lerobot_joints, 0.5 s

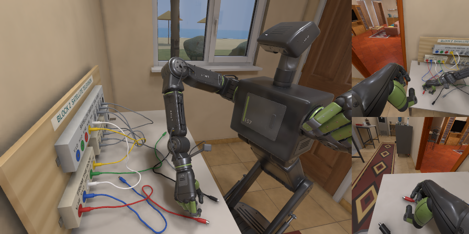R joints 112 9 -143 101 68 7 82, 412 75 35, -36 34 -87, 70 71 -1, 10, tips 17 29 107, 17 65 108, 6 43 74, -10 41 66, -21 39 60. L joints 130 81 -72 124 114 -85 71, 322 236 410, 5 -57 -82, -100 -10 0, 10, tips 17 -29 107, 18 -65 108, 6 -44 74, -10 -40 66, -21 -39 60. Torso joints 375. Base. Camera 693 367 574, -45 -77 -45, -87 49 3
{"right_j1.pos": 112.2, "right_j2.pos": 8.6, "right_j3.pos": -143.0, "right_j4.pos": 101.2, "right_j5.pos": 68.0, "right_j6.pos": 7.3, "right_j7.pos": 81.7, "right_grip.pos": 10, "right_thumb_x.pos": 17.4, "right_thumb_y.pos": 29.2, "right_thumb_z.pos": 106.7, "right_index_x.pos": 17.5, "right_index_y.pos": 64.8, "right_index_z.pos": 108.0, "right_middle_x.pos": 6.3, "right_middle_y.pos": 43.3, "right_middle_z.pos": 74.2, "right_ring_x.pos": -9.6, "right_ring_y.pos": 40.6, "right_ring_z.pos": 66.2, "right_little_x.pos": -21.4, "right_little_y.pos": 38.7, "right_little_z.pos": 59.9, "left_j1.pos": 130.0, "left_j2.pos": 81.2, "left_j3.pos": -72.1, "left_j4.pos": 123.6, "left_j5.pos": 114.0, "left_j6.pos": -85.1, "left_j7.pos": 71.3, "left_grip.pos": 10, "left_thumb_x.pos": 17.5, "left_thumb_y.pos": -29.3, "left_thumb_z.pos": 106.8, "left_index_x.pos": 17.7, "left_index_y.pos": -64.6, "left_index_z.pos": 107.9, "left_middle_x.pos": 6.0, "left_middle_y.pos": -43.7, "left_middle_z.pos": 74.0, "left_ring_x.pos": -9.6, "left_ring_y.pos": -39.7, "left_ring_z.pos": 65.6, "left_little_x.pos": -21.3, "left_little_y.pos": -38.9, "left_little_z.pos": 59.6, "t1.pos": 375.4, "forward.pos": 0.0, "left.pos": 0.0, "turn_left.pos": 0.0}

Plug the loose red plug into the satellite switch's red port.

{"right_j1.pos": 107.6, "right_j2.pos": 5.8, "right_j3.pos": -142.5, "right_j4.pos": 94.6, "right_j5.pos": 58.7, "right_j6.pos": 7.9, "right_j7.pos": 90.5, "right_grip.pos": 10, "right_thumb_x.pos": 16.6, "right_thumb_y.pos": 28.5, "right_thumb_z.pos": 106.5, "right_index_x.pos": 17.3, "right_index_y.pos": 65.0, "right_index_z.pos": 108.0, "right_middle_x.pos": 6.3, "right_middle_y.pos": 43.2, "right_middle_z.pos": 73.8, "right_ring_x.pos": -9.6, "right_ring_y.pos": 40.8, "right_ring_z.pos": 65.7, "right_little_x.pos": -21.2, "right_little_y.pos": 38.6, "right_little_z.pos": 59.9, "left_j1.pos": 129.9, "left_j2.pos": 81.4, "left_j3.pos": -72.2, "left_j4.pos": 123.7, "left_j5.pos": 114.0, "left_j6.pos": -84.9, "left_j7.pos": 71.3, "left_grip.pos": 10, "left_thumb_x.pos": 17.3, "left_thumb_y.pos": -29.6, "left_thumb_z.pos": 107.0, "left_index_x.pos": 17.7, "left_index_y.pos": -64.3, "left_index_z.pos": 108.0, "left_middle_x.pos": 5.8, "left_middle_y.pos": -43.8, "left_middle_z.pos": 74.0, "left_ring_x.pos": -9.6, "left_ring_y.pos": -39.7, "left_ring_z.pos": 64.9, "left_little_x.pos": -20.8, "left_little_y.pos": -39.0, "left_little_z.pos": 59.2, "t1.pos": 376.5, "forward.pos": 0.0, "left.pos": 0.0, "turn_left.pos": 0.0}
